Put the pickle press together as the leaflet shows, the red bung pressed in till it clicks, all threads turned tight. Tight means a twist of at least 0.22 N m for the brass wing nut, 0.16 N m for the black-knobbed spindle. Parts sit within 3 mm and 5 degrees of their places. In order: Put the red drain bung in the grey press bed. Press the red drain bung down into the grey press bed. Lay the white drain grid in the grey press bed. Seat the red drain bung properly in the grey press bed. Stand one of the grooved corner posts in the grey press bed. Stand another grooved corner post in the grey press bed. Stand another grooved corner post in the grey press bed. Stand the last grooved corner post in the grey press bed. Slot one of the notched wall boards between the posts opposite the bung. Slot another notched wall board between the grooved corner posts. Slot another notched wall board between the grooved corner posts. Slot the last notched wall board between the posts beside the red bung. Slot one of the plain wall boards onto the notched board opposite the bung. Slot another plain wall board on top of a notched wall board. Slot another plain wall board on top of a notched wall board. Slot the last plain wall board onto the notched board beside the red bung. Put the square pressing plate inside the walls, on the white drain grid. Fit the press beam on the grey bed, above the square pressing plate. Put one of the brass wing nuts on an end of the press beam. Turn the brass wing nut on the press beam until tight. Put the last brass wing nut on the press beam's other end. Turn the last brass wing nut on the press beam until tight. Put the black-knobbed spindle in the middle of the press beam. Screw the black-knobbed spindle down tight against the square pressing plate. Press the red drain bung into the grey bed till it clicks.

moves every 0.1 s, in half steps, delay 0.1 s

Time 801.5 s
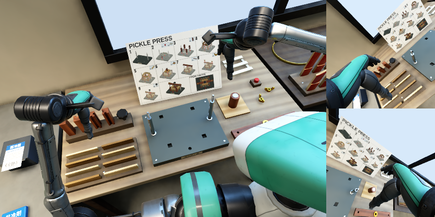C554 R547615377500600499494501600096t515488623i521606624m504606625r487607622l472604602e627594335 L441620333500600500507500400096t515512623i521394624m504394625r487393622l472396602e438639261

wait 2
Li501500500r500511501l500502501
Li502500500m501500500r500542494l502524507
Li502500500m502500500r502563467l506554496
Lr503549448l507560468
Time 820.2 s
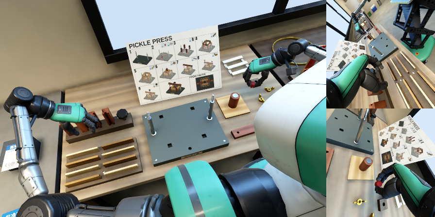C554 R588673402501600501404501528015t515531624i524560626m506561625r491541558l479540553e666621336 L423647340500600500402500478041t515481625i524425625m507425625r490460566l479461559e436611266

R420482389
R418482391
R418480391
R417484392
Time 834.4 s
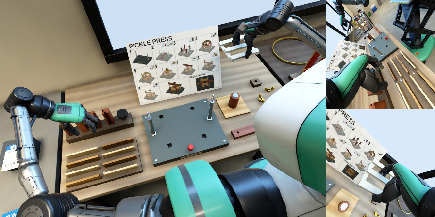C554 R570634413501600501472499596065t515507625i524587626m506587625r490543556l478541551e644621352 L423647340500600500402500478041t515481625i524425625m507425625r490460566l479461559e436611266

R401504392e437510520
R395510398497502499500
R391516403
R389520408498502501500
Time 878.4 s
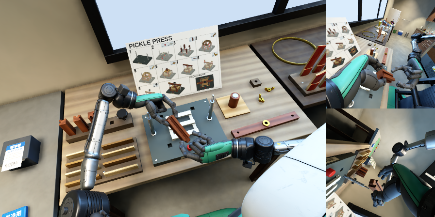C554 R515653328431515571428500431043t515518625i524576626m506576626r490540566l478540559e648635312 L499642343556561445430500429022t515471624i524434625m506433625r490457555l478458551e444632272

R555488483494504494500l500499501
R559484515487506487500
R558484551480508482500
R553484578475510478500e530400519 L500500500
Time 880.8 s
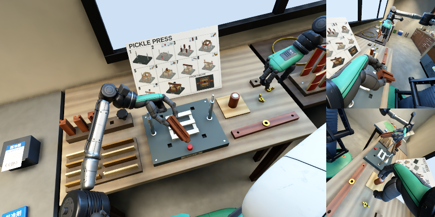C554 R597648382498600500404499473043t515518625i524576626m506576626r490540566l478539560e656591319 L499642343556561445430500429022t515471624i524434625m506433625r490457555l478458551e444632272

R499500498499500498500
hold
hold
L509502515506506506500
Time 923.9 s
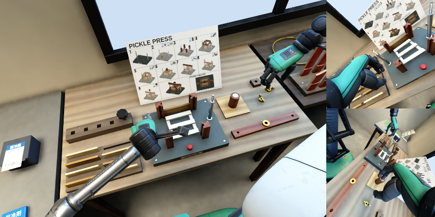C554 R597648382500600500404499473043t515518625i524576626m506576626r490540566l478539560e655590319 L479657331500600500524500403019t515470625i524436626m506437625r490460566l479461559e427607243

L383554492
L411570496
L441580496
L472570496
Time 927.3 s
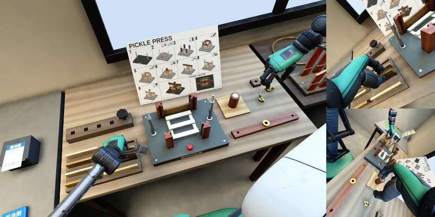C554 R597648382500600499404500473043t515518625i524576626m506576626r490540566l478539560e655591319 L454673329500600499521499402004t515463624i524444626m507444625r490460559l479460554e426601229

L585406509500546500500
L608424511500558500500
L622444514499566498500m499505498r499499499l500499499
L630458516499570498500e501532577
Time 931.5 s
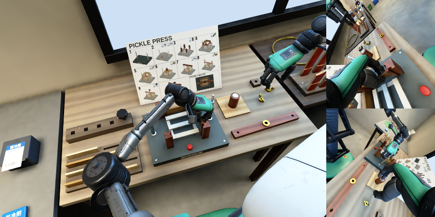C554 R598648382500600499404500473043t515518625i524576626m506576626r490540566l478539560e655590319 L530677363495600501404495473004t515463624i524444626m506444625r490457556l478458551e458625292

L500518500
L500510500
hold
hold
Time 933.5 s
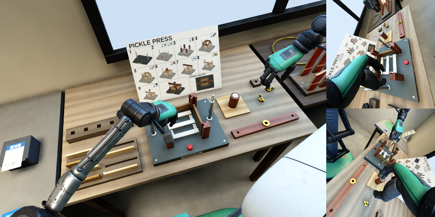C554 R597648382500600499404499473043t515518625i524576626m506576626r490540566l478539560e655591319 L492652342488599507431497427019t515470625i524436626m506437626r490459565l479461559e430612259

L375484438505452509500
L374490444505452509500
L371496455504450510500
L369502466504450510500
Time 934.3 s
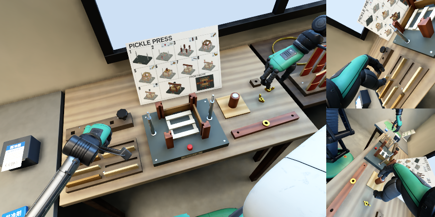C554 R598648382500600500404500473043t515518625i524576626m506576626r490540566l478539560e655591319 L438653327473596500495498400019t515470625i524436626m506437626r490459566l478461559e428593221

L389558514499462510500
L409574512499468510500
L440588509500478507500
L466592507500488504500
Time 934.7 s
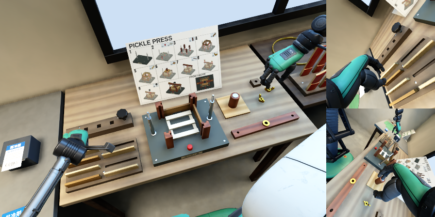C554 R597648382500600500404500473043t515518625i524576626m506576626r490540566l478539560e655590319 L416665329468594492521499402019t515470625i524436626m506437626r490459566l478461559e427597225

L488576503
L498552501
L503526501
hold
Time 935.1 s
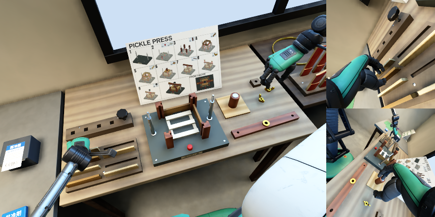C554 R597648382500600500404500473043t515518625i524576626m506576626r490540566l478539560e655590319 L413679329468594491525499403019t515470625i524436626m506437626r490459566l478461559e426602230

hold
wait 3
L500514500
L502528499
L502534499
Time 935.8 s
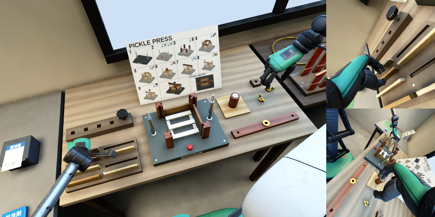C554 R598648382500600500404500473043t515518625i524576626m506576626r490540566l478539560e655590319 L413681329467594491525499403019t515470625i524436626m506437626r490459566l478461559e426603230

L500528500
hold
L500504500
hold
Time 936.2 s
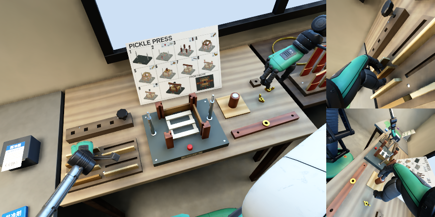C554 R597648382500600499404500473043t515518625i524576626m506576626r490540566l478539560e655591319 L413686329468594491525499403019t515470625i524436626m506437626r490459566l478461559e426605232

hold
Lt500494500i500506500m500506500
hold
Lt500494500i500507500m500506500
Lt500495500i500507500m500506500
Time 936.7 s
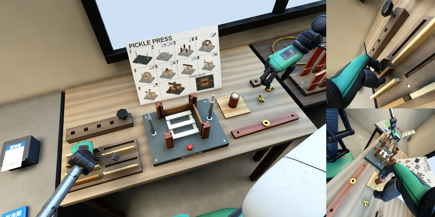C554 R598648382500600500404500473043t515518625i524576626m506576626r490540566l478539560e655590319 L413686329467594491525499403009t515465625i524442626m506442626r490459566l478461559e426605232

Lt500495500m500506500
Lt500497499i499503499m500502499
Lt501492497i498504498m500502498r500500499
Lt502487495i498506497m500504496r500500497l501500497
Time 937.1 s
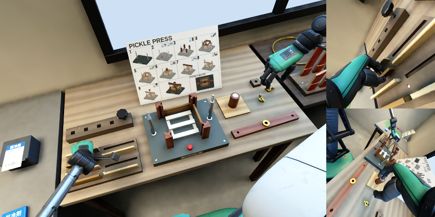C554 R598648382500600499404500473043t515518625i524576626m506576626r490540566l478539560e655590319 L413686329467594491525499403005t515465625i524444626m506445626r490459566l478461559e426605232

L500488500
L502468499t501489496r500500497
L503436501t501490497m499505498r500500497l501499498
L506406501502502499500l501499498
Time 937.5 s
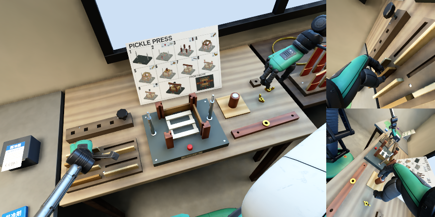C554 R597648382500600499404500473043t515518625i524576626m506576626r490540566l478539560e655591319 L413682329468594491524499403004t515463624i524444626m507444625r490460562l479461556e426604231

L512382504500508500500r500500497l500499498
L520370506500512500500
L535370511499520498500r500499497l500500498
L550374516499528498500
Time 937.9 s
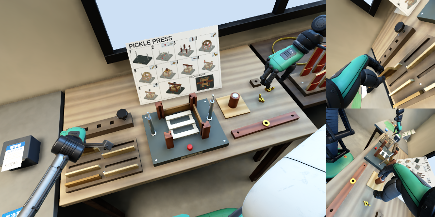C554 R598648382500600500404500473043t515518625i524576626m506576626r490540566l478539560e655590319 L416658330467594494518500402004t515463624i524444626m506444625r490459559l479460554e427597226

L572386521500540500500r500499498l500499498
L592402528500552500500
L612426532500564500500
L625448538500572500500r499499499l500499499
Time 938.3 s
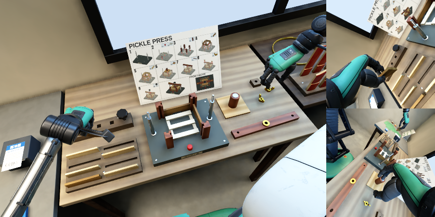C554 R598648382500600500404500473043t515518625i524576626m506576626r490540566l478539560e655590319 L432636335466594504487500401004t514463624i524444626m506444625r490458557l478459551e427595226

L631468541500576500500e493522558
L634482542499578498500e497520575
L634496542499578498500
L634514542500578500500
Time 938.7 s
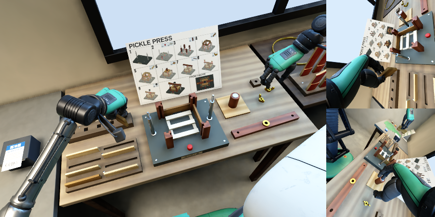C554 R597648382500600500404500473043t515518625i524576626m506576626r490540566l478539560e655590319 L460629344473594521437499422004t514463624i524444626m506444625r490458556l478458551e426599237

L628532541502574499500
L616556536502568499500
L593576529501554497500
L564586519500538500500
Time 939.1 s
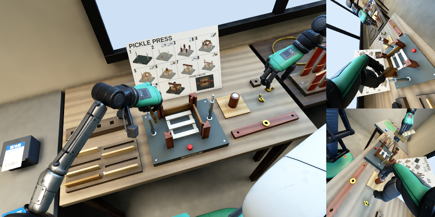C554 R598648382500600500404500473043t515518625i524576626m506576626r490540566l478539560e655590319 L486638352487594532407500463004t514463624i524444626m506444625r490458556l478458551e429607256

L535582511500522500500
L514564503
L502540499e500506496
L499516498
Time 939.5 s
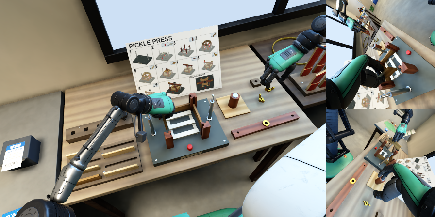C554 R598648382500600500404500473043t515518625i524576626m506576626r490540566l478539560e655590319 L493653354492594533403500476004t514463624i524444626m506444625r490458556l478458551e432614263

hold
hold
hold
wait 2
L503502501500498504500
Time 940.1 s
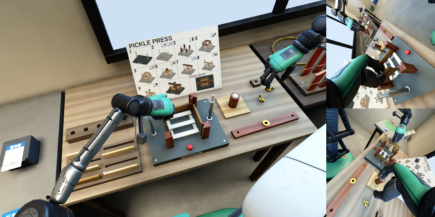C554 R598648382500600500404500473043t515518625i524576626m506576626r490540566l478539560e655590319 L492654354492594533403500476004t514463624i524444626m506444625r490458556l478458551e432614262

L506506501500498507500
L506510501
L502516499
L501520497
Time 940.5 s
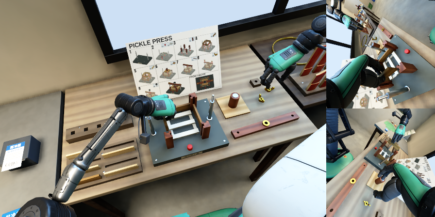C554 R598648382500600499404500473043t515518625i524576626m506576626r490540566l478539560e655590319 L493655355488594533403497475004t514463624i524444626m506444625r490458556l478458551e432614263

L499518498
L500512500
L500504500
hold
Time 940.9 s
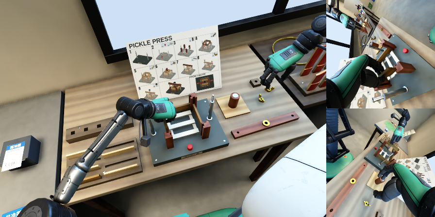C554 R597648382500600500404500473043t515518625i524576626m506576626r490540566l478539560e655590319 L493659354488594533403497475004t514463624i524444626m506444625r490458556l478458551e432615263

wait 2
L500516500
L500536500
L500550500
L499552498
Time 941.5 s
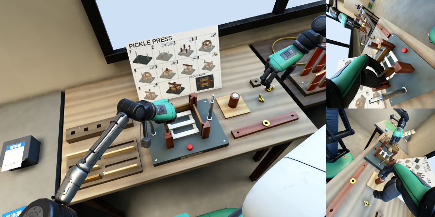C554 R598648382500600500404500473043t515518625i524576626m506576626r490540566l478539560e655590319 L493662354488594533403497475004t514463624i524444626m506444625r490458556l478458551e433616263

L501554497
L501554497
L500548500
L500540500
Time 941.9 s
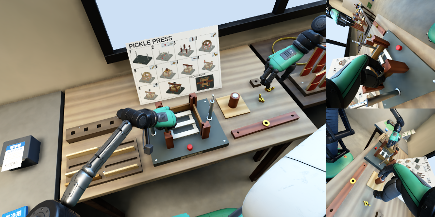C554 R598648382500600500404500473043t515518625i524576626m506576626r490540566l478539560e655590319 L493673354489594533403497475004t514463624i524444626m506444625r490458556l478458551e434620262

L500530500
L500520500
hold
hold
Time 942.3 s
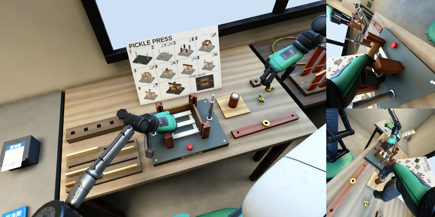C554 R598648382500600500404500473043t515518625i524576626m506576626r490540566l478539560e655590319 L493680354489594533403497475004t514463624i524444626m506444625r490458556l478458551e435623262

hold
Lt501493498i499505498m500504498
L499498498t500498499i500502499m500501499
L499496498t500501500i500499500m500499500
L500494500t500501500i500498500m500499500
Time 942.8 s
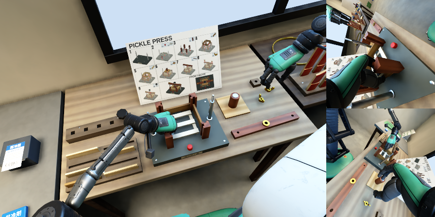C554 R598648382500600499404500473043t515518625i524576626m506576626r490540566l478539560e655590319 L493680354489594533403497475005t514464624i524444626m506443625r490458556l478458551e435623262

L500480500t500501500i500498500m500498500
L500462500t500502500i500498500m500497500
L493434497500496500500t500505500i500494500m500495500r500501501l500501501e489470497
L483412492497490499500t501505500m500495500r501503503
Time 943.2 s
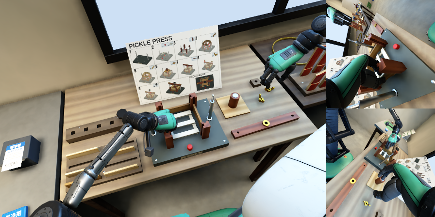C554 R598648382500600499404500473043t515518625i524576626m506576626r490540566l478539560e655590319 L493675354489594533403497475010t514466624i524441626m506440625r490458556l478458551e434621262

L460402477494476499500r500501506l501502505
L436406464491462496500r500501505l501501503
L411424451490450495500l501501506
L396446442489440490500r500500502
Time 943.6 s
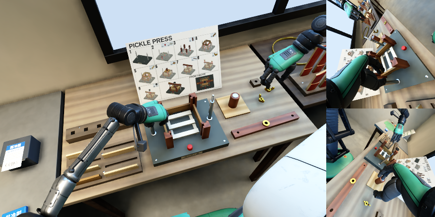C554 R598649382500600499404500473043t515518625i524576626m506576626r490540566l478539560e655590319 L483655349484595526410497456019t515470624i524436626m506436625r490460562l478460555e429612255

L387470435488436488500r500500502l500501504
L385486435488434488500r500500502
L383500436490434487500r500500502
L382508434493432488500r500500502
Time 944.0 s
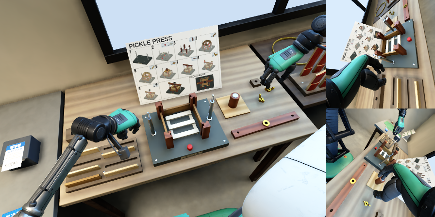C554 R597648382500600499404500473043t515518625i524576626m506576626r490540566l478539560e655590319 L460650335483598511439498421019t515470624i524436626m506436625r490460564l478461560e426601234

L379516434494434487500
L382522434496434486500e523456423
L383528436498434485500
L387534438499438487500
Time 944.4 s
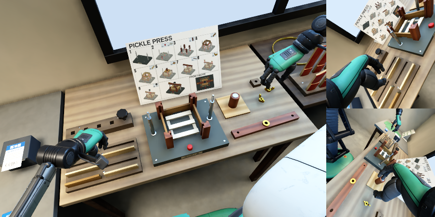C554 R598648382500600499404500473043t515518625i524576626m506576626r490540566l478539560e655590319 L435654321491600501483499402019t515470624i524436626m506436625r490460566l478461560e430590216

L401552441500446488500
L418570452501454490500
L445584468501470494500
L471586483501484497500
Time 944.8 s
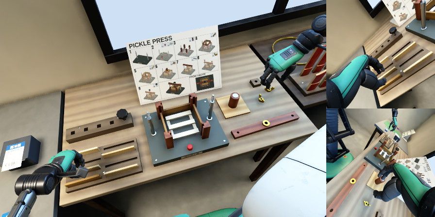C554 R598648382500600500404500473043t515518625i524576626m506576626r490540566l478539560e655591319 L416666310501600499520499402019t515470624i524436626m506436625r490460566l478461560e433585209

L489572493500494500500
L497548499
L501522502
L502506499
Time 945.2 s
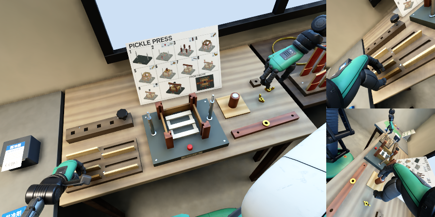C554 R597648382500600499404500473043t515518625i524576626m506576626r490540566l478539560e655591319 L414679309501600499524499403019t515470624i524436626m506436625r490460566l478461560e431588213

hold
hold
L500500500
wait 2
L500514500
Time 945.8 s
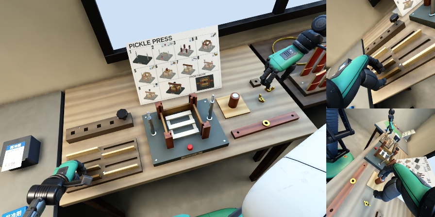C554 R598648382500600500404500473043t515518625i524576626m506576626r490540566l478539560e655591319 L414680309501600499524499403019t515470624i524436626m506436625r490460566l478461560e431588213

L500528500
L500534500
L501526502
L502514499
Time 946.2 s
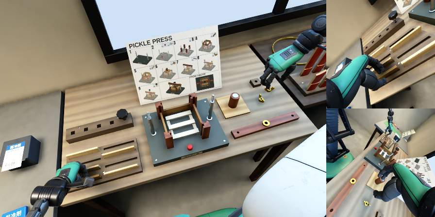C554 R598648382500600500404500473043t515518625i524576626m506576626r490540566l478539560e655591319 L414684309501600499524499403019t515470624i524436626m506436625r490460566l478461560e430590215

hold
hold
L500500500
Lt500497500i500504500m500503500
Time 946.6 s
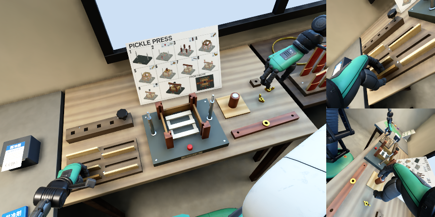C554 R598648382500600500404500473043t515518625i524576626m506576626r490540566l478539560e655591319 L414686309501600499524499403019t515470624i524436626m506436625r490460566l478461560e430590216

Lt500495500i500506500m500505500
Lt500495500i500506500m500505500
Lt500495500i499507500m500506500
Lt500496500i499507500m500506500
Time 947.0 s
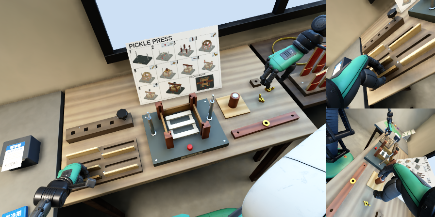C554 R598648382500600500404500473043t515518625i524576626m506576626r490540566l478539560e655591319 L414686309501600499524499403009t515465624i524442626m506441626r490460566l478461560e430590216

Li500504500m500506500
Lt500497499i500504499m500501499
Lt501492497i499505498m500502498r500499499l501500499
Lt501487496i498506497m499504497r500500497l501500497
Lt501488496
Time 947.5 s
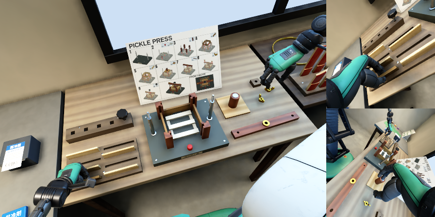C554 R598648382500600499404500473043t515518625i524576626m506576626r490540566l478539560e655591319 L414686309501600499524499403005t515465625i524445626m506444626r490460566l479461560e430590216

L500496500r500500497l501500497
L500480500t501490497i499507498m500504498r500500497l501499497
L503458501r500500497
L515430505
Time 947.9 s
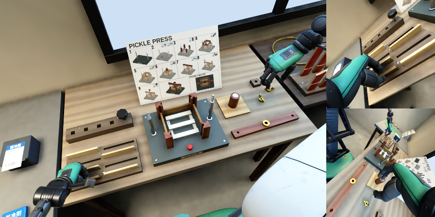C554 R597648382500600499404500473043t515518625i524576626m506576626r490540566l478539560e655591319 L414685309501600499524499403004t515463624i524445626m506444625r490460562l479461556e430590215

L536412513i498507497r500499497l500500498
L567412525e510490478
L593424537
L612440544t502490497m500505498r500499498l500499498
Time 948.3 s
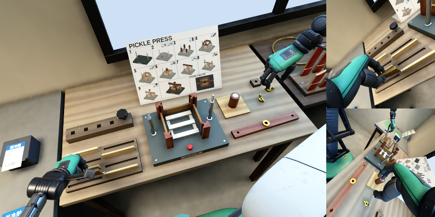C554 R598648382500600500404500473043t515518625i524576626m506576626r490540566l478539560e655590319 L421669311501600499524499403004t514464624i524445626m506444625r490459558l479460553e432586210

L620456546
L624464548
L625468547r499499499l500499499
L625472547
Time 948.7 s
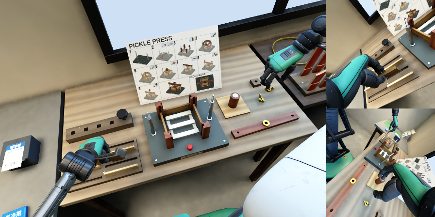C554 R598648382500600499404500473043t515518625i524576626m506576626r490540566l478539560e655590319 L445659320500600499524499403004t515464624i524445626m507444626r490459557l479459551e429590216

L625474547
L628478548
L628480548
L628480548e523560643
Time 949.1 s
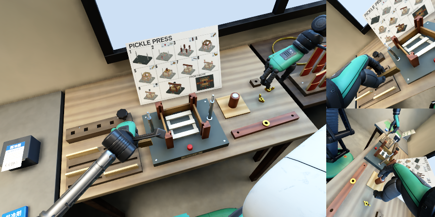C554 R597648382500600500404500473043t515518625i524576626m506576626r490540566l478539560e655590319 L471653330500600499524499403004t515464624i524445626m507444626r490458556l478458551e426603237

L628482548e539548647
L628482548
L624484546
L612494541
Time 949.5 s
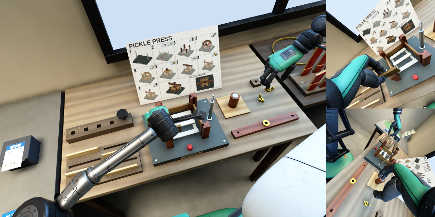C554 R597648382500600500404500473043t515518625i524576626m506576626r490540566l478539560e655590319 L497649340500600499524499403004t515464624i524445626m507444626r490458556l478458551e433614267

L593510532
L555526518e538514542
L522532505
L503522501
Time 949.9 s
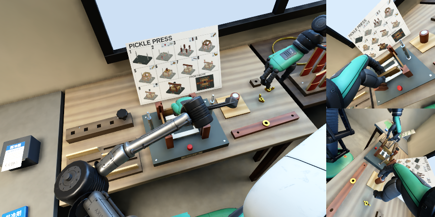C554 R598649383500600499404500473043t515518625i524576626m506576626r490540566l478539560e655590319 L516651347500600499524499403004t515464624i524445626m507444626r490458556l478458551e446619284

hold
hold
L500500500
hold
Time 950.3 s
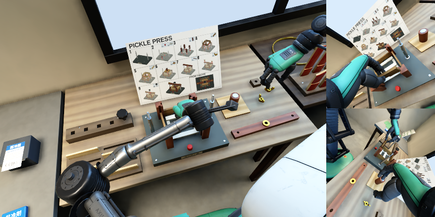C554 R597648382500600500404500473043t515518625i524576626m506576626r490540566l478539560e655590319 L517653347500600499524499403004t515464624i524445626m507444626r490458556l478458551e446620284

hold
hold
hold
L498500501497496502500
L498502504494492501500t503490497i499506498m499506497r500499500
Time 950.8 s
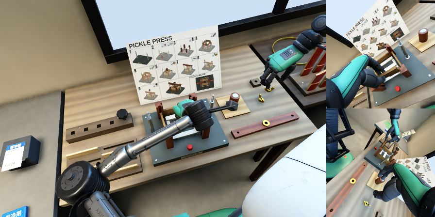C554 R598648382500600500404500473043t515518625i524576626m506576626r490540566l478539560e655590319 L517654347500600499524499403004t515464624i524445626m507444626r490458556l478458551e446620284

L500502507492492502500
L500504504492492502500
L499510503
L500516500
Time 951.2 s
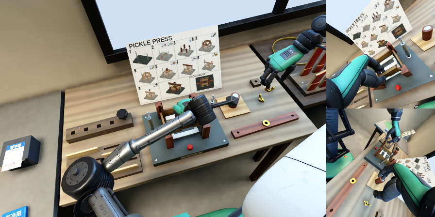C554 R598648382500600499404500473043t515518625i524576626m506576626r490540566l478539560e655590319 L516654348499600494530494405004t515464624i524445626m506445625r490457556l478458551e449620287

L500518500
L499518498
L499516498
Lm500504499
